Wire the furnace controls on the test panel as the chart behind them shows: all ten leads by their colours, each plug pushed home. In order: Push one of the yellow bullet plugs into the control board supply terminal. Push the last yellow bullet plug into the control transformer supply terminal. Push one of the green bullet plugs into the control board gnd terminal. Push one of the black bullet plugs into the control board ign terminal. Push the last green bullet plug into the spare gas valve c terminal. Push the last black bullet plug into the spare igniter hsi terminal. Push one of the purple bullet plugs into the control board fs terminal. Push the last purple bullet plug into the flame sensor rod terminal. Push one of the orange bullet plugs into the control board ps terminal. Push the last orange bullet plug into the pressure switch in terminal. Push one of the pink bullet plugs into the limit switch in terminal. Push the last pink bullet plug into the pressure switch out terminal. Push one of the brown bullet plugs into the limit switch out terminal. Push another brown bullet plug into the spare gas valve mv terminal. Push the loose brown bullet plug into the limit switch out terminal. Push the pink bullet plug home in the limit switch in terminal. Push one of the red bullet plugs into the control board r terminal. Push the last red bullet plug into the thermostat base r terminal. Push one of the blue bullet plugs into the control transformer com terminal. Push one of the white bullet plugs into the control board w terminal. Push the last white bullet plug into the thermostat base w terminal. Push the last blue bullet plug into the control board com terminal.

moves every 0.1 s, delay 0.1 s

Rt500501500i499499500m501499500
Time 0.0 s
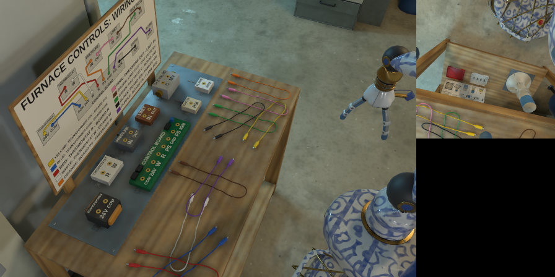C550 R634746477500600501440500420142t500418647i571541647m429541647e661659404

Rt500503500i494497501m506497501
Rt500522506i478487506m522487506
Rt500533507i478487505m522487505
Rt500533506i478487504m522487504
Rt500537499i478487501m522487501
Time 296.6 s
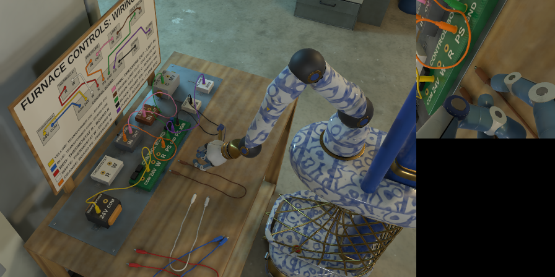C550 R492794471430564530559577475024t500528603i514507646m487508646e568680464

hold
hold
R494503499
R487507498
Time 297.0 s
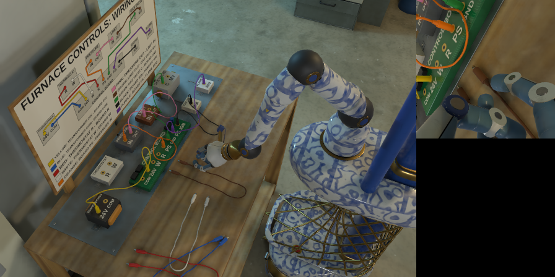C550 R492795470430564530559577475024t500528603i514507646m487508646e568681464

R484511498500499500500
R485514498
R490514498
R495511499
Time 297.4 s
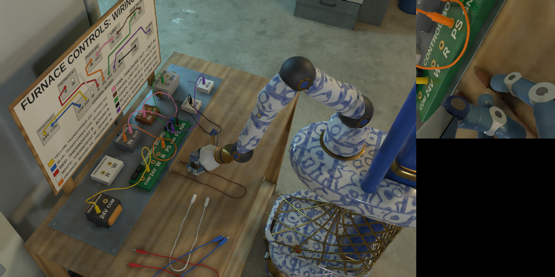C550 R485800470430565530559576475024t500528603i514507646m487508646e563686463

R499506499
Ri500501501
Ri500503502m499504502
Ri500506502m498506503
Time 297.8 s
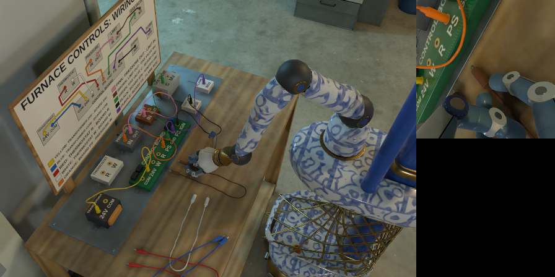C550 R485802469429564530559577475022t500528603i513505646m487505645e561688462

Ri490500499m510499499
Ri480493488m520492488
hold
Ri486496491m514496490
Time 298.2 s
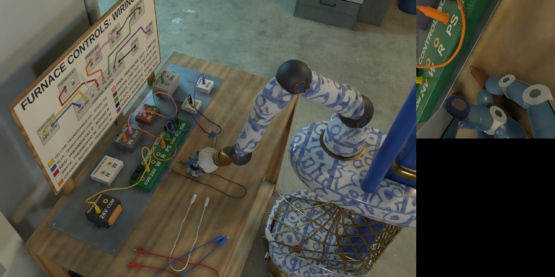C550 R485803469430564530559577475014t500528603i508503645m493503644e561688462

Ri489500495m512500494
Ri489501495m511501495
Rt500500499
hold
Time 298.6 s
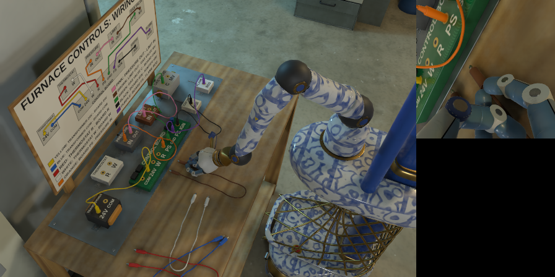C550 R485803469430564530559577475013t500528603i508502644m493501643e561688462

hold
hold
R500492501
R501483502
R504475505499499498500
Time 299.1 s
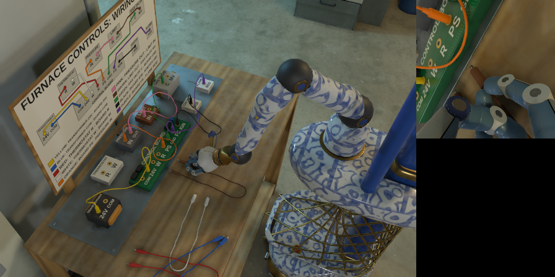C550 R485800470430564530559577475013t500528602i508502644m493502643e562687463

R507470508497498497500
R511470513496498496500
R512475515497499497500
R507486509
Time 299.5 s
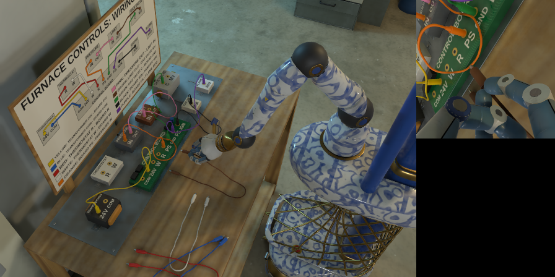C550 R488788473431568525563573474013t500528602i508502644m493502643e571677467

R502495503500500499500
hold
R500500500
Ri490496494m510496493
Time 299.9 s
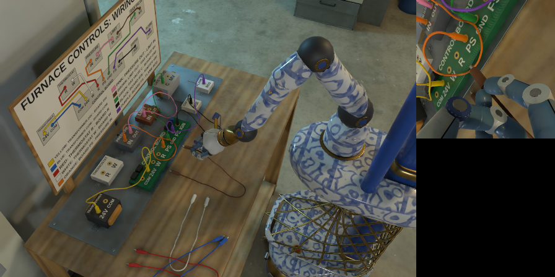C550 R490786475432569525564572474013t500528602i508502644m493502643e574674469

Ri484493488m515494488
Rt500500501i484493489
Ri485496490m515497491
Ri485499492
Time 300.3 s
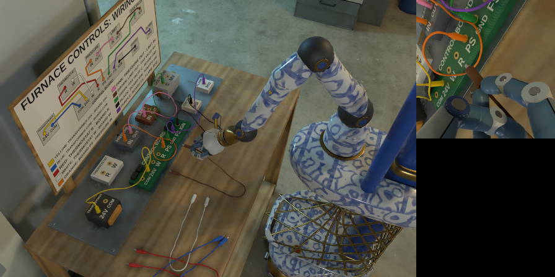C550 R490786475432569525564572473013t500528602i508498642m493498641e574674469

Ri486499492m514500493
Rt500500498
hold
hold
hold
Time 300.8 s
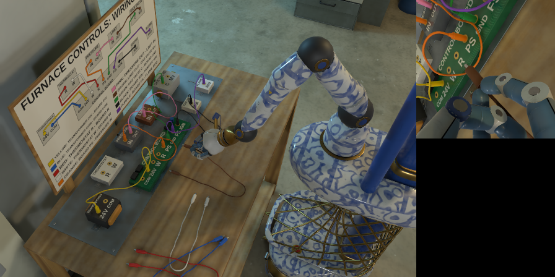C550 R490786475432569525564572473013t500528601i508499642m493498641e574674469

hold
R506488507499500499500
R512475514498501498500
R519465522495504497500
R522461527491507495500
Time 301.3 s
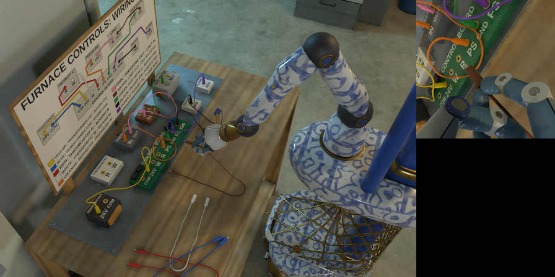C550 R492781478433570524565571472013t500528601i508499642m493498641e579670471

R521465525489509494500
R517471521489509494500
R515475519489509493500e527490525
R518473521488511493500e528492525
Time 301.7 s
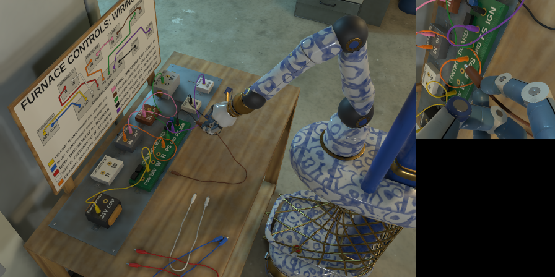C550 R501766488441578521565561455013t500528601i508499642m493498641e597662477

R524466528485517492500
R529460533482522492500
R531457535481524494500
R532456536482525497500
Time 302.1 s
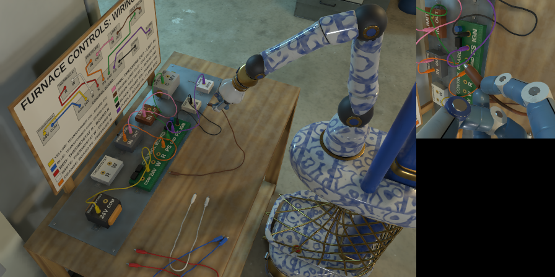C550 R511753500454587517556543429013t500528601i508499642m493498641e611658484

R533457538484526498500
R534458541486526499500
R532460544486527501500
R530461546487527501500
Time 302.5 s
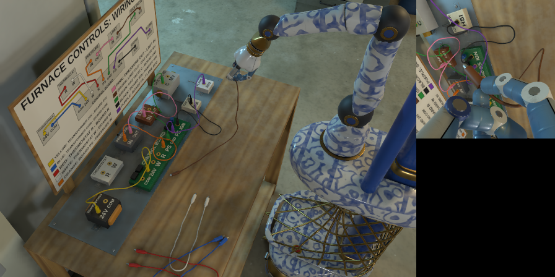C550 R525734516460591511525523406013t500528601i508499642m493498641e623657480

R527465550487527501500
R520473554487527502500
R503490555488527502500
R483507550488527502500
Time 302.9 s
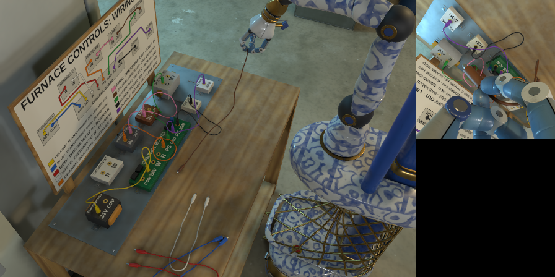C550 R536720537461592509486503401013t500528601i508499642m493498641e624657482

R462523532488528503500
R449531512489527503500
R443533498489527503500
R442534492489527504500
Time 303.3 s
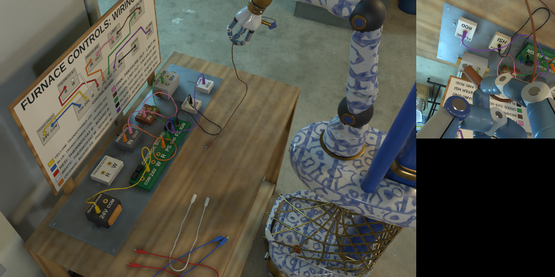C550 R522727551461592507449485415013t500528601i508499642m493498641e608660494

R442534488488527506500
R442533485488526507500
R443533483488526509500
R443534482488525511500
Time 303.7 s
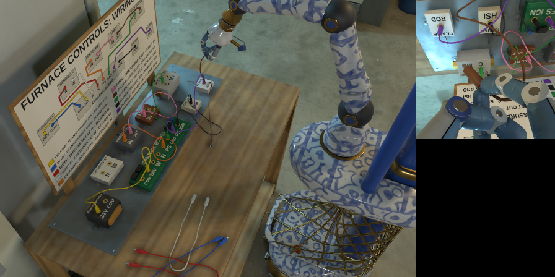C550 R498741547458591506422468446013t500528601i508499642m493498641e591666500

R445535482487524515500
R445536483487523518500
R447538483487520520500
R449539483489516520500
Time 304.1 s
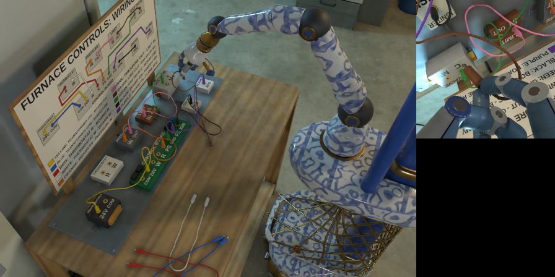C550 R474756540444583507418446484013t500528601i508499642m493498641e577675502

R455538487491511516500
R460535488494507512500
R468532491497504508500
R476528493499502505500
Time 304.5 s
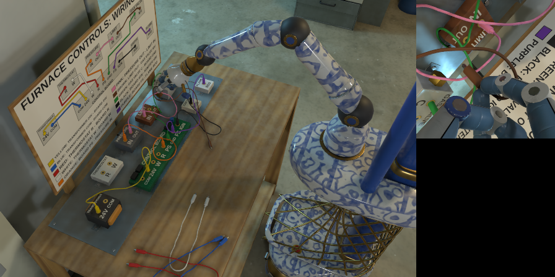C550 R453771535429570508431428506013t500528601i508499642m493498641e565687509

R484522496
R491516497
R496508498
R499502499
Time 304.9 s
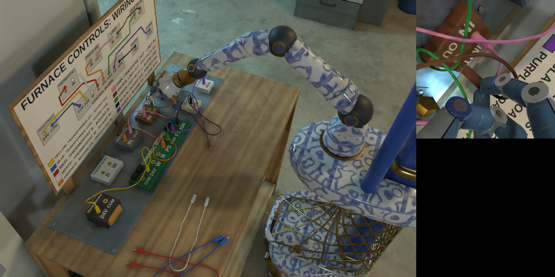C550 R446781533426567508434426509012t500528601i507498642m494499641e559696512

hold
hold
hold
R504493500
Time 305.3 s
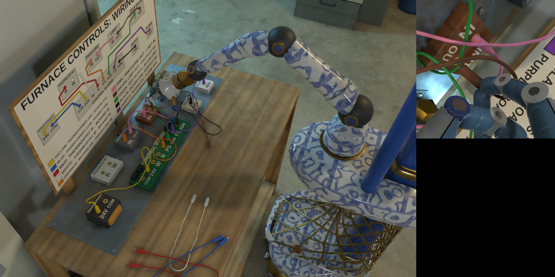C550 R445782533426567508434425508012t500528601i507498642m494499641e559696512

R507488499
R506491499
hold
R500500500
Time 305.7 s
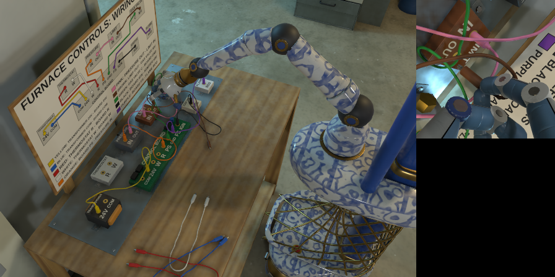C550 R448778532426566508434425508012t500528601i507498642m494499641e561694512

hold
R499499501
R494496504
R489493508
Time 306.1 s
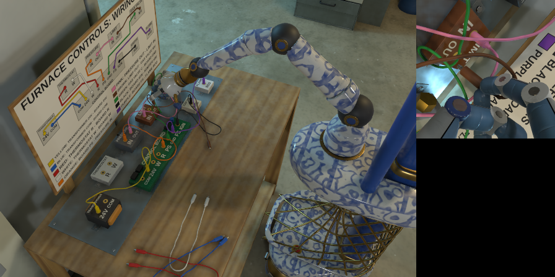C550 R447778533426567508434425508012t500528601i507498642m494499641e561694512

R491494506
hold
hold
hold
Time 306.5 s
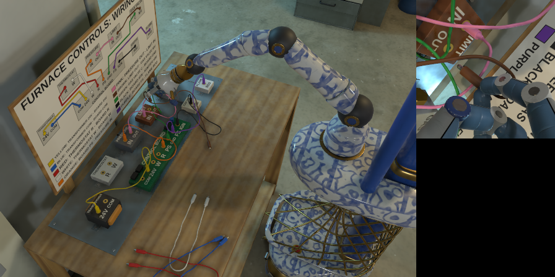C550 R444776535426567508434426508012t500528601i507498642m494499641e559695510

hold
hold
hold
R500500501
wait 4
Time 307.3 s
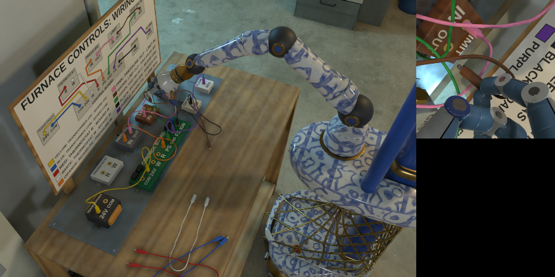C550 R444776535426567508434425508012t500528601i507498642m494499641e559695510

R501510503499500502500
R502520505499500505500
R501522506499499506500
R501517505499499506500
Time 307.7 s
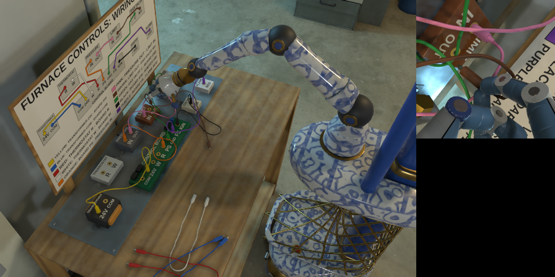C550 R444782536423563508437423509012t500528601i507498642m494499641e560698516

R501510503499500504500
hold
hold
hold
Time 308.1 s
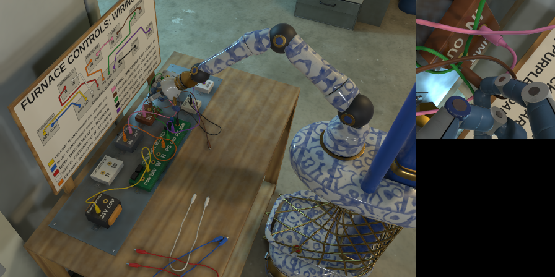C550 R444785537420560507441420510012t500528601i507498642m494499641e563704526

R500501500
R500502500
R500505500
R500506500
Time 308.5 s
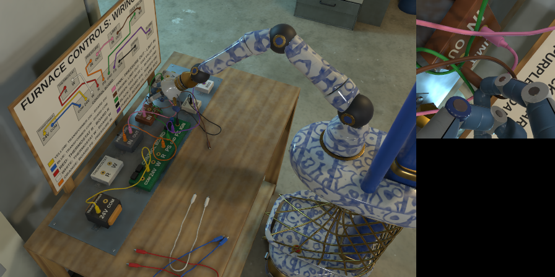C550 R445786538420560507441420510012t500528601i507498642m494499641e563704527

R499505501
R498503502
R496504503
R496504503
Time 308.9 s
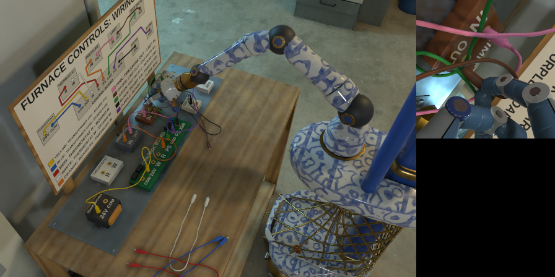C550 R444787538420560507441420510012t500528601i507500642m494500642e562706527

R499504501t500500501
R502504499t500500502
R503504499
R503504499i487495492
